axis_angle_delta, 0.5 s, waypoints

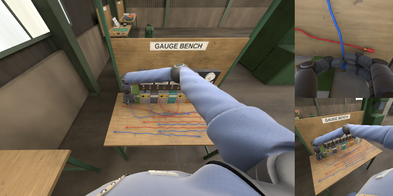R 854 77 49, 18 -1 -98, 11 99 1, 2, tips 0 -13 159, 15 8 159, -15 14 161. Base. Camera 136 -14 884, 67 -9 -73, -14 -99 0

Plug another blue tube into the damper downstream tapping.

position: 1.4 -0.2 0.0; rotation: 0.09 -0.71 -0.70 0.2; gripper: 0.0; thumb: 0.0 2.0 -1.4; index: 0.0 -1.3 -0.8; middle: 0.0 -2.0 -1.2
base: 0.0 0.0 0.0
